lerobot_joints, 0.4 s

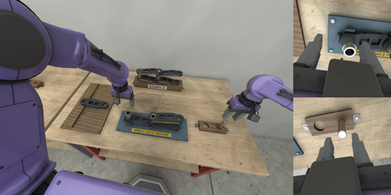R joints 117 68 62 107 -50 -103 66, 481 -335 118, 0 -1 -100, 4 -100 1, 38. L joints 153 -5 5 112 17 -48 14, 469 199 111, 0 -1 -100, -3 -100 1, 74. Torso joints 752. Base. Head 11 50. Camera 126 14 602, 63 12 -76, 19 -98 0
{"right_j1.pos": 117.5, "right_j2.pos": 67.9, "right_j3.pos": 61.5, "right_j4.pos": 106.9, "right_j5.pos": -49.6, "right_j6.pos": -102.6, "right_j7.pos": 65.8, "right_grip.pos": 40, "left_j1.pos": 153.4, "left_j2.pos": -5.1, "left_j3.pos": 4.7, "left_j4.pos": 111.7, "left_j5.pos": 17.0, "left_j6.pos": -48.1, "left_j7.pos": 13.8, "left_grip.pos": 79, "t1.pos": 752.3, "forward.pos": 0.0, "left.pos": 0.0, "turn_left.pos": 0.0, "pan.pos": 10.7, "tilt.pos": 49.8}

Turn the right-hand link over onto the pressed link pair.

{"right_j1.pos": 117.5, "right_j2.pos": 67.9, "right_j3.pos": 61.5, "right_j4.pos": 106.9, "right_j5.pos": -49.5, "right_j6.pos": -102.6, "right_j7.pos": 65.9, "right_grip.pos": 40, "left_j1.pos": 147.9, "left_j2.pos": -5.0, "left_j3.pos": -9.4, "left_j4.pos": 109.1, "left_j5.pos": 26.9, "left_j6.pos": -47.2, "left_j7.pos": 34.5, "left_grip.pos": 79, "t1.pos": 752.3, "forward.pos": 0.0, "left.pos": 0.0, "turn_left.pos": 0.0, "pan.pos": 10.7, "tilt.pos": 49.8}
